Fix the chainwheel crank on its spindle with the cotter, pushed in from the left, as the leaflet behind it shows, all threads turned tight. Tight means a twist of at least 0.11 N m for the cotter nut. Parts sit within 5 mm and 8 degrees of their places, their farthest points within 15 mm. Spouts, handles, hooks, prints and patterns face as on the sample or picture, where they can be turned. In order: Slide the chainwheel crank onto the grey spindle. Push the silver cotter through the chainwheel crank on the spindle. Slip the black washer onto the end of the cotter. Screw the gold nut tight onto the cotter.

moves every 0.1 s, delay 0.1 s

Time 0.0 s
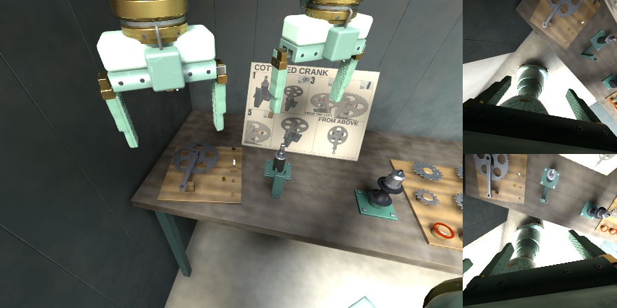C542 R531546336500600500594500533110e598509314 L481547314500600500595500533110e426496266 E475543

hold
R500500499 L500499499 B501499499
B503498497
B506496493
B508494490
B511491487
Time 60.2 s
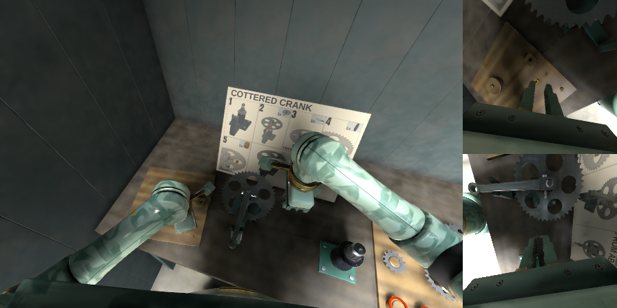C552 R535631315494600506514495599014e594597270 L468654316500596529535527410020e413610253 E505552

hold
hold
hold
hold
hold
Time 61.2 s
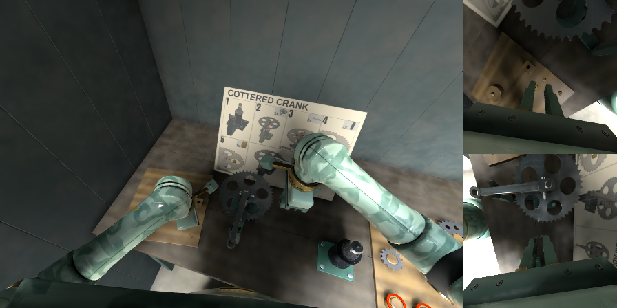C552 R532632317484598507516495599014e593600265 L473652318506596526526524406020e416610259 E505552

R487509509503504518500 L529488511495517496500
R487509509503504518500e492514477 L530487511495517496500
R486508509503504518500 L529486511495517496500
R486509508503504518500 L529486510495516496500
R488510508503503516500 L528487510495516496500
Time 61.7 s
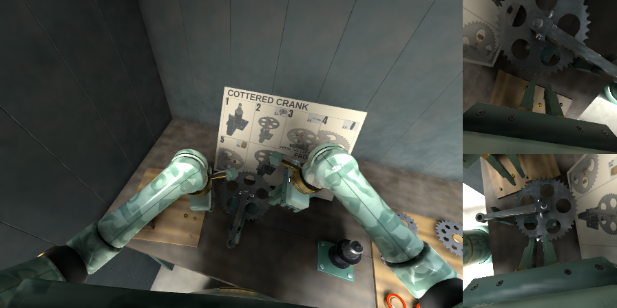C552 R525637321454588513524498597014e589607254 L488645324519597513498514401020e425607272 E505552

R490512507503503514500 L527487510495516496500
R492514506502503511500 L525488510496515496500
R495515503501502507500 L520490507497512497500
R498513500 L513493504498507498500
R500508499 L505496502499503499500
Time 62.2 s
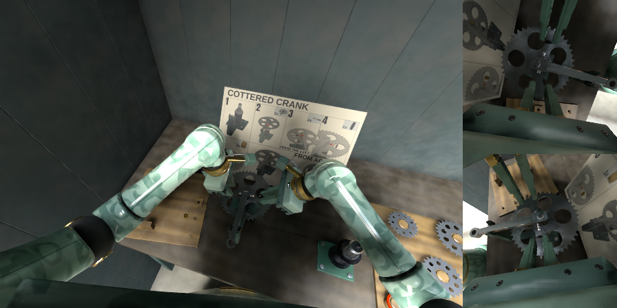C552 R521644324438577518529501596014e586610249 L501640329526597500473507404020e434603282 E505552

hold
L500500500
hold
L500501500500500500491
L500504500502500501500
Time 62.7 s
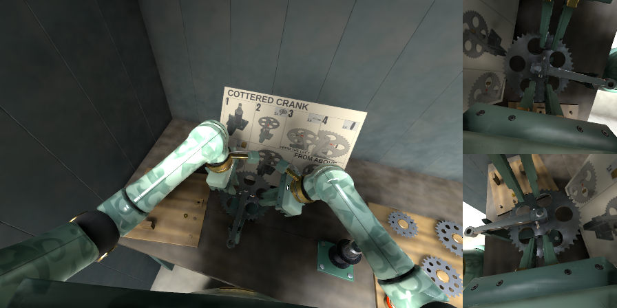C552 R521645324438577518529500596014e585610249 L502639329527596499472507404011e434603283 E505552

R499499500 L500509501504500503489
R497501502500500498500 L501513501506499504500
R495502503499500496500 L503515501507499504500
R493502503499500496500 L505511500505500503500
R492500503 L506505499
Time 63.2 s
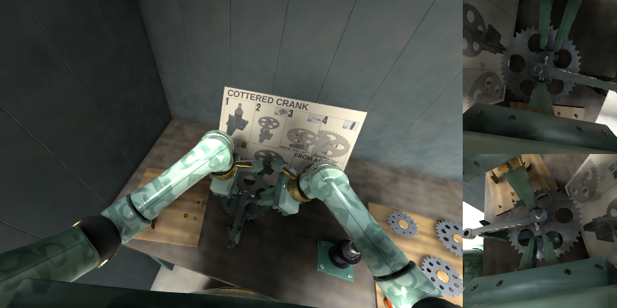C552 R519646325442579517529500596014e584610251 L503646330521597508472514405000e436604281 E505552

R492500503500499499500 L504501499
R493500502
hold
hold
hold
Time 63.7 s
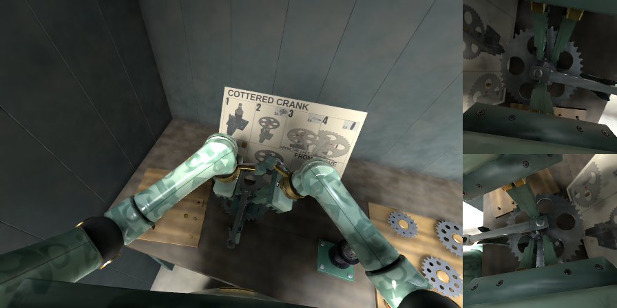C552 R516646326442580517528500596014e582610253 L504646330520598508472514405000e437604281 E505552

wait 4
R497499500500501500490e495502499
R495499501500501500513e493502500
R496499501500500500500
hold
hold
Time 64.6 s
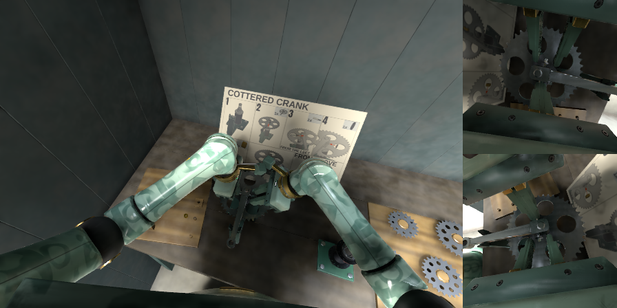C552 R515646327442580517528500596027e580610253 L504646330520598508472514405000e437604281 E505552

hold
R503495499
R507491497500500499500 L501499499
R512486495500500497500 L499493499
R514484494499499495500 L496487498500499500500e498501498
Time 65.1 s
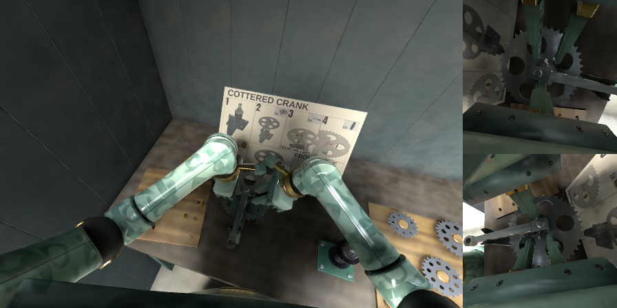C552 R518643326444581517528499596027e583610253 L504645330520598508472514405000e436604281 E505552

R515485492499497491500 L489486497501496500500
R515488491498497487503 L483489495501493500510
R516489490498496485500 L474499492502488501508
R516489489497496483500 L469509489503484502510
R516489489497496482500 L467515487504481502500
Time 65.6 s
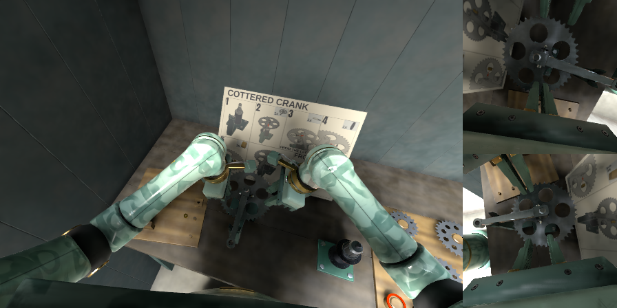C552 R526636321463592512522496597030e589605259 L493642326517597515488517402010e428607275 E505552

R517489490497496482500e506489519 L466516488504481502504
R517490490497496483500 L465516488504481502500
R515490491497496484503 L466516488504481502504
R512492493498497487500 L466516487504481502500
R508495495499498491500 L468515488503482502500
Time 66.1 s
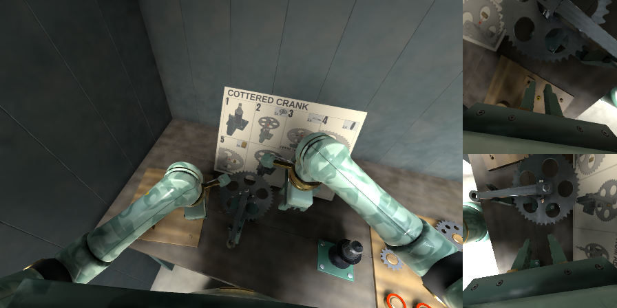C552 R534631316490599507515495599033e593599268 L475651320507596526522524405018e416610260 E505552

R504497497 L475511491503486502500
L484507494502491501500
L492504497501495501500
L498501499500498500503
hold
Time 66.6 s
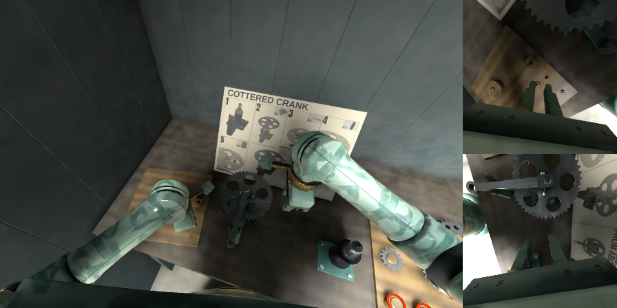C552 R535630316494600507514494599033e593597270 L467655317501596530536527411021e412610254 E505552

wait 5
R499500500
hold
hold
hold
B500500502
B500500508
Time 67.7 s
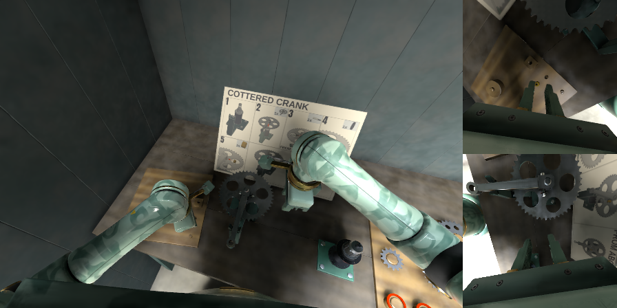C552 R535631316493600507514494599033e593597270 L468655317501596529536527411021e412610254 E505552

B500500517
B500500526
B501499535
B501499544
B501499552
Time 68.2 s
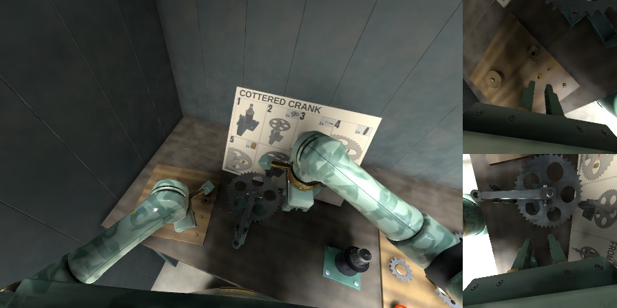C552 R535630316493600507514494599033e593597271 L468655317501596529536527411021e412610252 E505552

B501500559
B501499565
B501499570
B501499576
B501499579
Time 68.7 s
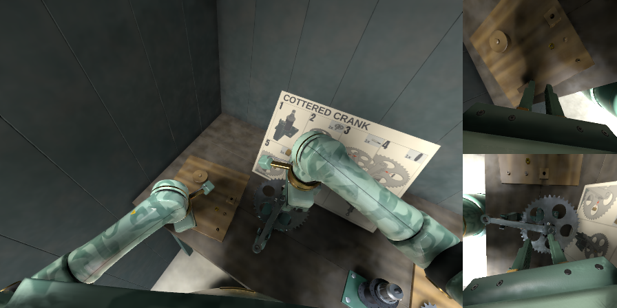C552 R535631316493600507514494599033e592597272 L468655317501596529536527411021e411610251 E505552

B501499582
B501499584
B501499585
B501499585
B501499583
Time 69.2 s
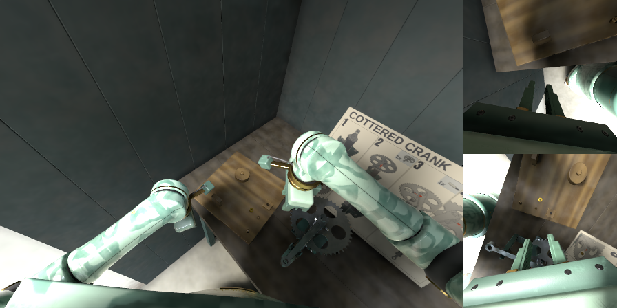C552 R535631316493600506514494599033e592597273 L468655317501596529536527411021e411610251 E505552

B501499581
B501499578
B501500574
B501500569
B501499562
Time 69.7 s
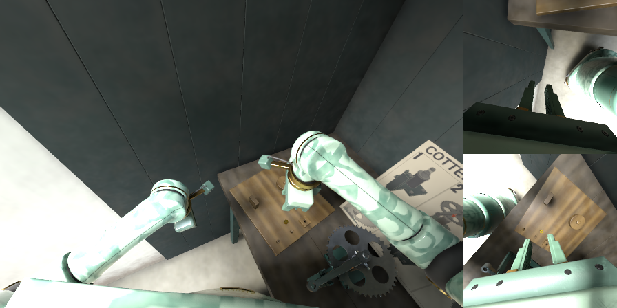C552 R535631316493600507514494599033e592597272 L468655317501596529536527411021e411610252 E505552

B501499556
B501499548
B500500540
B500500532
B500500523
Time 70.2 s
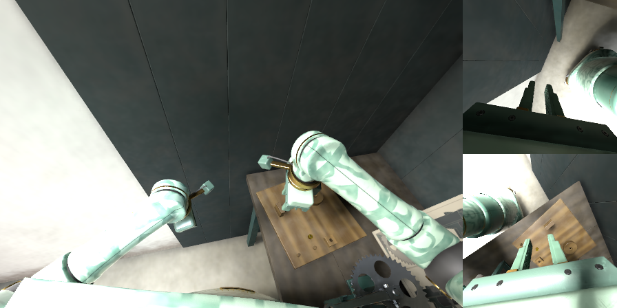C552 R535631316494600506514494599033e593597271 L468655317501596529536527411021e412610253 E505552

B501499514
hold
hold
hold
hold
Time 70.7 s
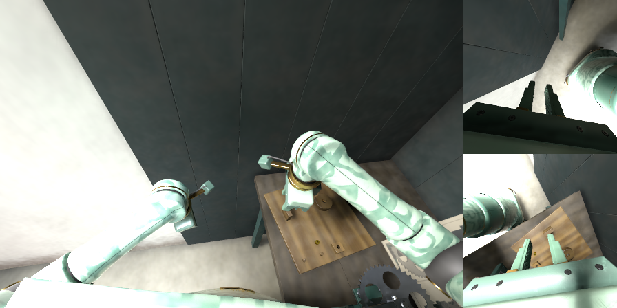C552 R535631316493600507514494599033e593597270 L468655317501596529536527411021e412610254 E505552

R502501498500498499500
R505504497501495497500
R509507494502491494500
R512509491503487492500
R514510490503485492500
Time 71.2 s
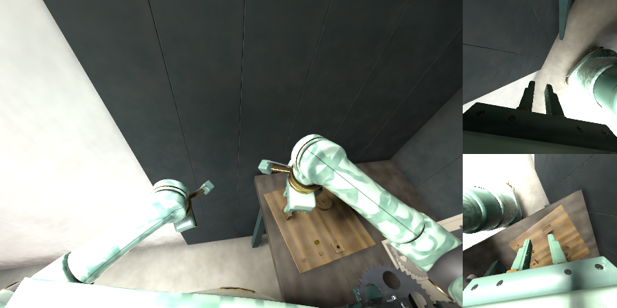C552 R537633314499600508504492600033e595598267 L468655317501596529536527411021e412610254 E505552

R515511490503485491500
R515511490503484491500
R515511490503484491500
R515511490503485490500e507503485
R515511490503485490500e508502485
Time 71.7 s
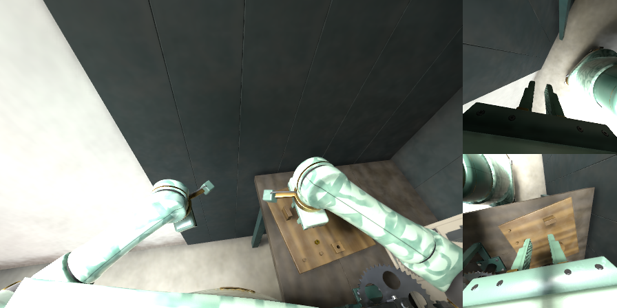C552 R545639309511598516474487596033e599599261 L468655317501596529536527411021e412610254 E505552

R515511490503485491500e510500486
R515510491503484491500
R515511490503484491500
R515510491503485491500
R514510491503485491500
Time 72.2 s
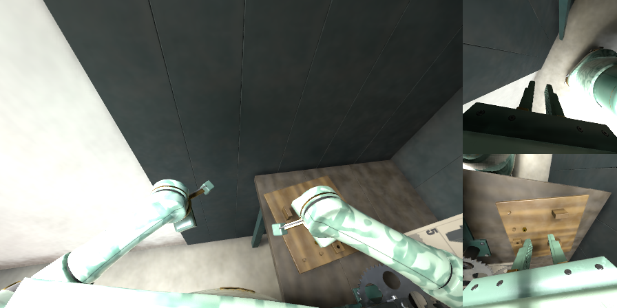C552 R553645304522594527446489584033e606597254 L468655317501596529536527411021e412610254 E505552

R514510491503485491500
R514511491503485491500
R514511491503484491500
R513511491503485491500
R513513493503487492500
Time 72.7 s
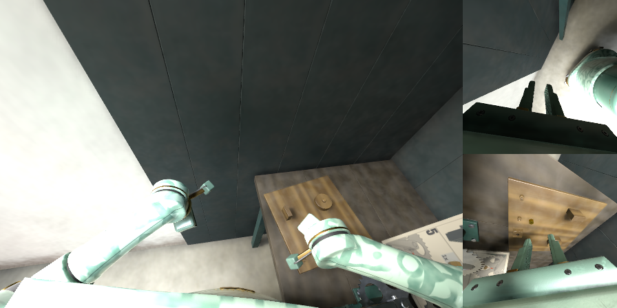C552 R561650300527588539424495564033e613593250 L468655317501596529536527411021e412610254 E505552

R511518496502490494500
R510521500502493496500
R506519502501496498500
R503514502
R501508501
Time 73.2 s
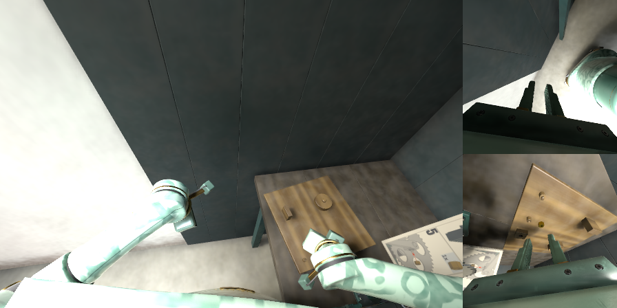C552 R565660299529584546415500553033e614592249 L468655317501596529536527411021e412610254 E505552

R500502501500500500500
hold
R500499500
R500501500500500500495
R499504502
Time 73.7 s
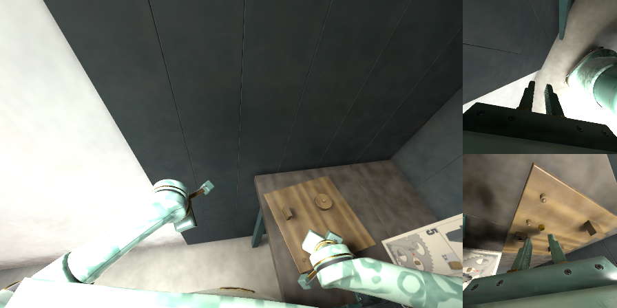C552 R566661300529584546415500553028e614592250 L468655317501596529536527411021e412610254 E505552

R498508504500500500495
R498512505
R498514505
R499512504
R499508502
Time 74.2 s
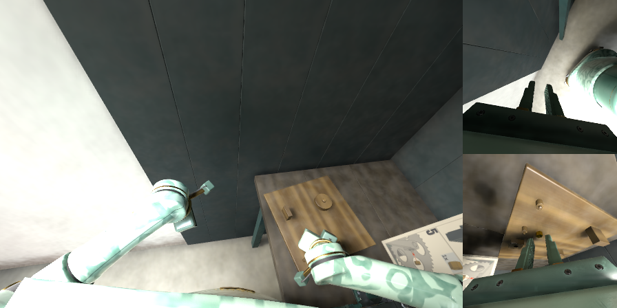C552 R565667302529584546415500553023e611594251 L468655317501596529536527411021e412610254 E505552

R500504500
hold
R500500499
hold
R500500500500500500477
hold
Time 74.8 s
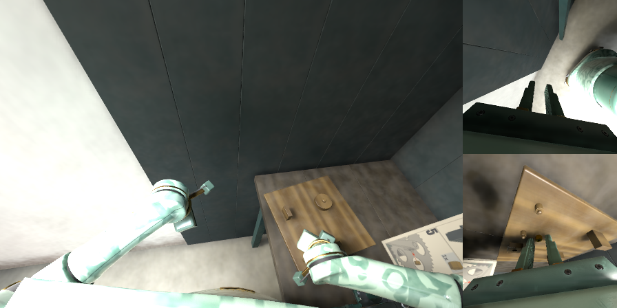C552 R565668302529584546415500553014e611594251 L468655317501596529536527411021e412610254 E505552

R500499500
hold
hold
hold
R500494499
R500486499
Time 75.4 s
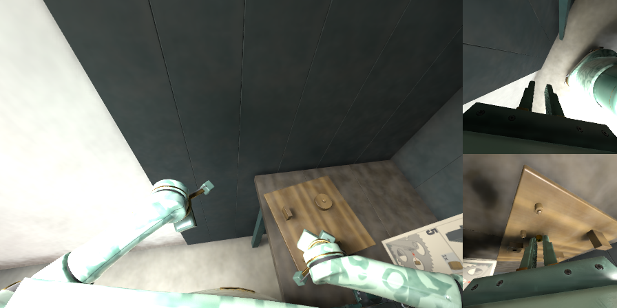C552 R565667302529584546415500553013e611594251 L468655317501596529536527411021e412610254 E505552

R498474497
R495464495500501501500
R492466497499505503500
R490473501498510505500
R487481505497514507500e489507507
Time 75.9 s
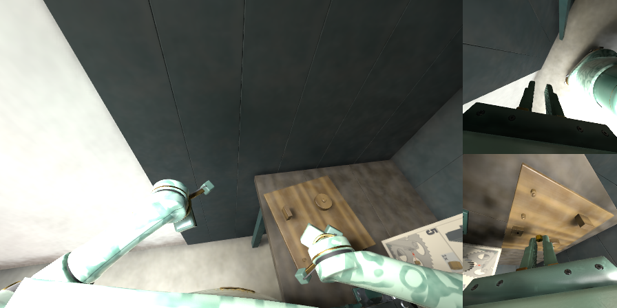C552 R562652301528586543419497559013e613593250 L468655317501596529536527411021e412610254 E505552

R486486507497516509500
R486488508497516509500
R486489507497516509500
R485488507497517510500
R485488508497517510500
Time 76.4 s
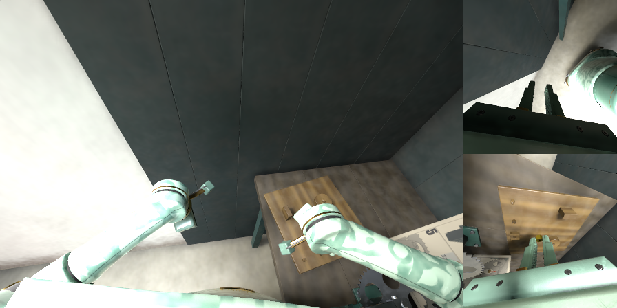C552 R554646304524593529441490580013e605598254 L468655317501596529536527411021e412610254 E505552

R485488508497516510500
R486489508497516509500
R486489508497516509500
R485488508497516510500
R485488508496516510500
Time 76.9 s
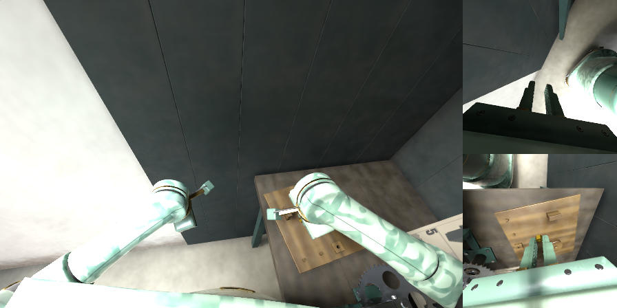C552 R547640309514597518469487594013e598601259 L468655317501596529536527411021e412610254 E505552

R485488509496516510500
R484488509497517510500
R485487509497517509500
R485488508497516509500
R486488508497515509500
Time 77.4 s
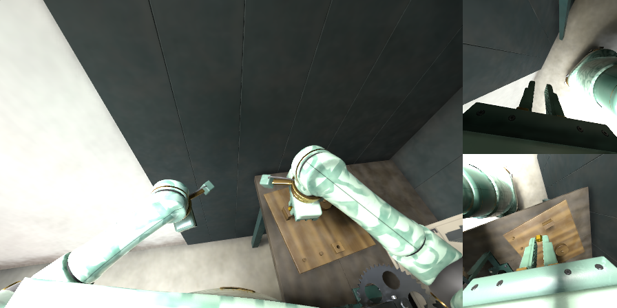C552 R539633313501600509501491600013e593600266 L468655317501596529536527411021e412610254 E505552

R489491506498511508500
R493494504499507505500
R496497501499504502500
hold
R500500500
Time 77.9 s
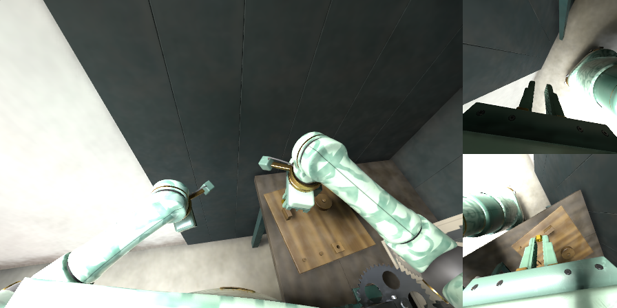C552 R535631315494600506514495599013e592599268 L468655317501596529536527411021e412610254 E505552

hold
hold
B500500496
B500500488
B500500478
B500501469
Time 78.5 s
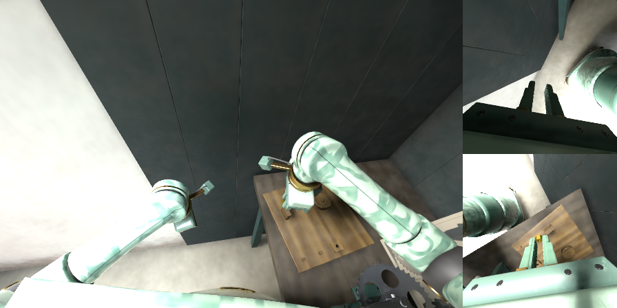C552 R535631315494600506514495599013e593599267 L468655317501596529536527411021e413610255 E505552

B499501461
B499501453
B499501445
B499502438
B499502432
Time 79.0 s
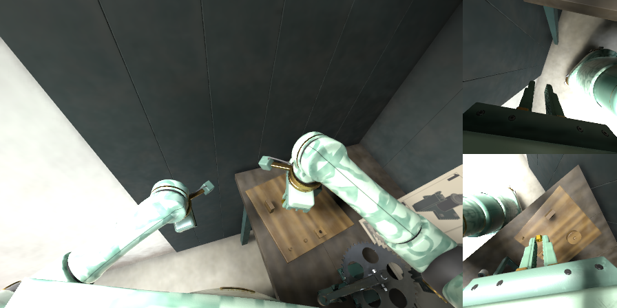C552 R535631315494600506514495599013e593599266 L468655317501596529536527411021e413610256 E505552

B499501427
B499501423
B499502419
B499502417
B499502416
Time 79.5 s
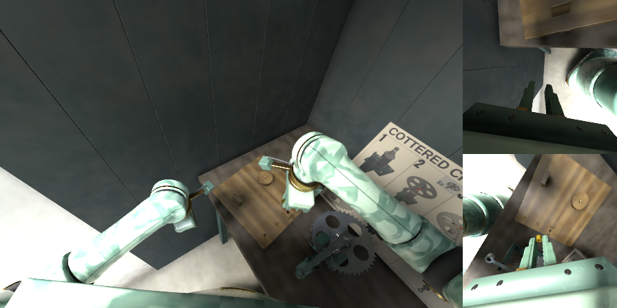C552 R535631315494600506514495599013e593599265 L468655317501596529536527411021e413610256 E505552

B499502416
B499502415
B499502417
B499502420
B499501425
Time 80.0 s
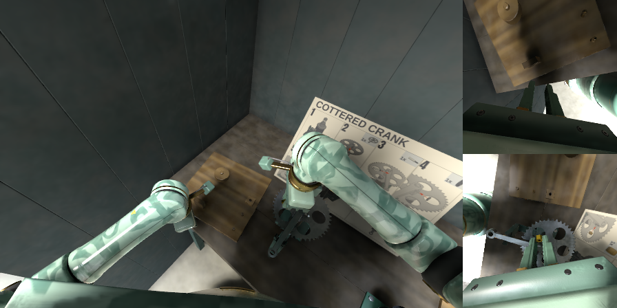C552 R535631315494600506514495599013e593599266 L468655317501596529536527411021e413610256 E505552

B499501429
B499501434
B499502440
B500501447
B500501455
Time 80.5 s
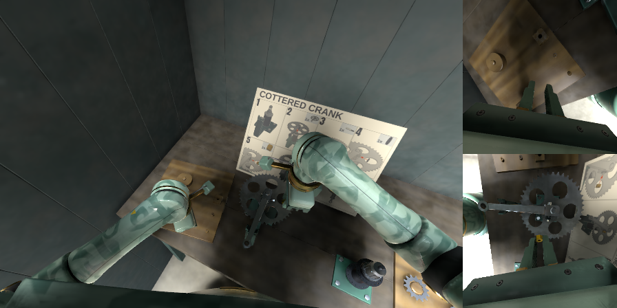C552 R535631315494600506514495599013e593599267 L468655317501596529536527411021e413610255 E505552

B500501464
B499501472
B499500481
B500500490
hold
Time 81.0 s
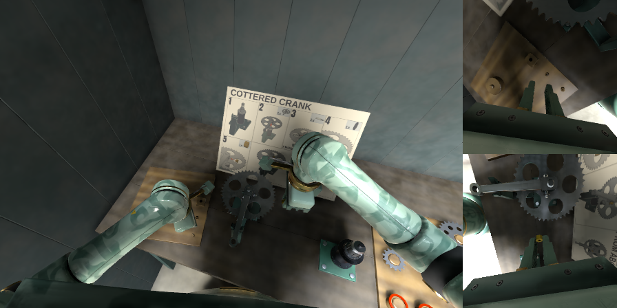C552 R535631315494600506514495599013e592599268 L468655317501596529536527411021e412610254 E505552

hold
hold
hold
hold
hold
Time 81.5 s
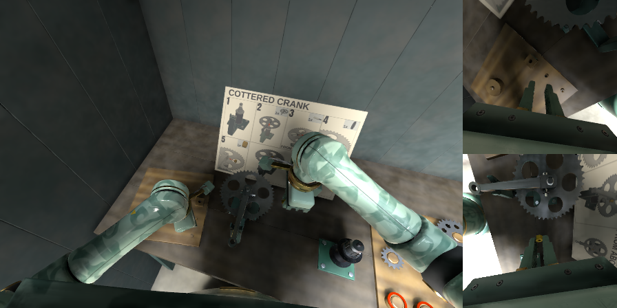C552 R535631315494600506514495599013e592599268 L468655317501596529536527411021e412610254 E505552

R498501501501500502500 L504498502499502499500
R495503503503500505500 L510495504497505499500
R492505506506501510500 L518492507495510498500
R489507508508501513500 L525490510493514497497
R488508510509501515500 L529488511491515496500
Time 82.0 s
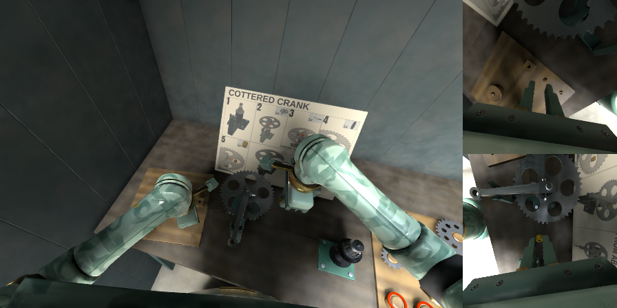C552 R532632317484598512515491598013e590603262 L473653319506597524527522406021e417610260 E505552

R487508511510501516500 L529487512491516496500
R487508510510502516500e495512471 L529486512491516496500
R487508510510502516500e494511472 L530486511491516496500
R488508510510501516500e495509475 L529486511491516496500
R489509510509501515500 L529487511492516496500
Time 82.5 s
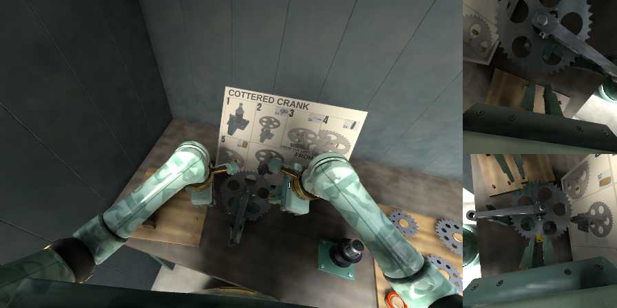C552 R526637323458586528522480596013e588609248 L489646325517598504499504400018e428606276 E505552

R490511508508501513500 L528487511492516496500
R492513506507501511500 L526487510492515496500
R495515503 L520489508494511497500
R498514500 L513493505496507498500
R499508499 L506496502
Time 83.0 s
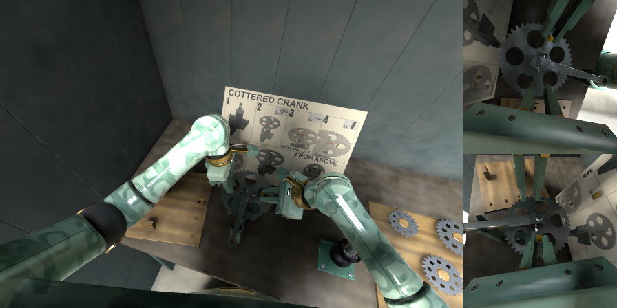C552 R522643326444574537527474593013e586611241 L501640331522597486474492404018e439599288 E505552

R500503499500500500500 L502498501
L500500500500500500500
hold
hold
R499500500501499502500 L501504499499500500500
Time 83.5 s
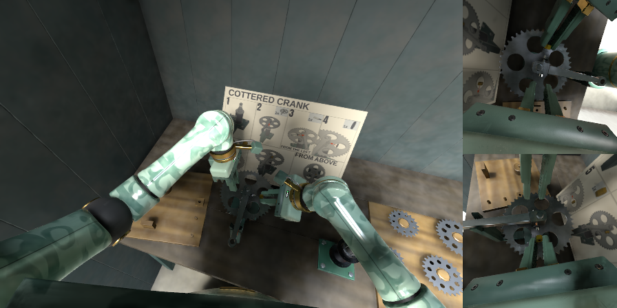C552 R522645326444574537527474593013e586611241 L502639331523596484472491404018e440599289 E505552

R498500500502498505500 L502510498498500501500
R497501500502497509500 L504515497496500502500
R497502500503497512500 L505516496496500502500
R497502501504497511500 L506512496497500501500
R497501501503498509500 L506506497499500500482
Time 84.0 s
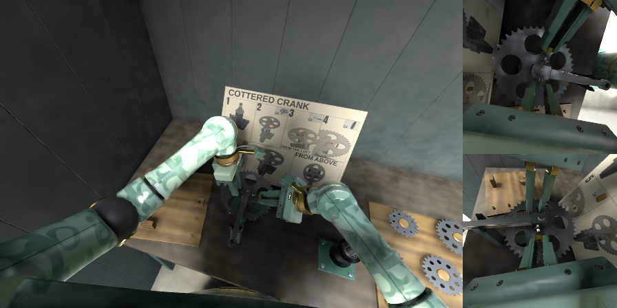C552 R521645326432563537527474593013e588611239 L504646330520596479472485405018e444599288 E505552

L504501499500500500500
R498500500
R497500500
R497500501
R496500501
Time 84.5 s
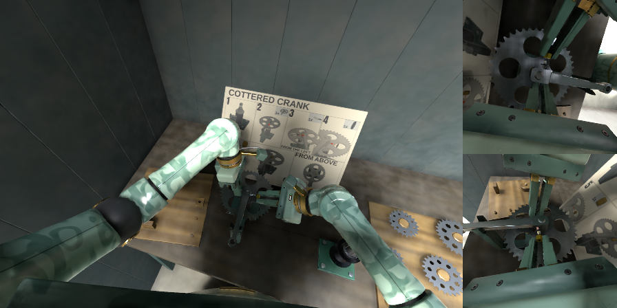C552 R519646327429560537527474593013e587611239 L505647329520596478472485405007e445599289 E505552

R496500501
R495500501
R494499502
hold
hold
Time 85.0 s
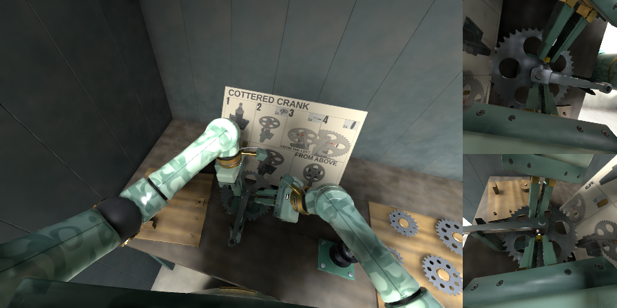C552 R517646327429560537527474593013e586611240 L505647329520596478472484405007e445599289 E505552

hold
hold
R496499500
R493499501499500501500
R493499501493500503500
R495499500487500505500e498498514
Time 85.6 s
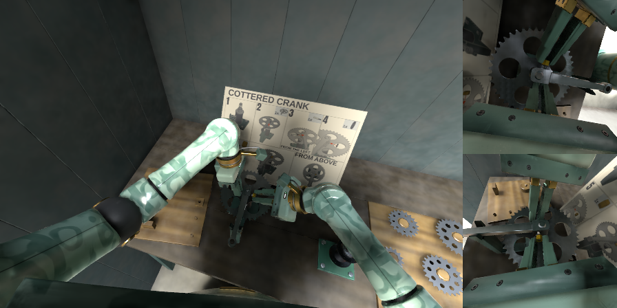C552 R516646328429561535527478594013e585611242 L505647330520596479472485405007e445599289 E505552

R497499499483500506500e500497518
R497499499482500507500
R497499499481500507500
R497499499481500506500
R498499499482500505500
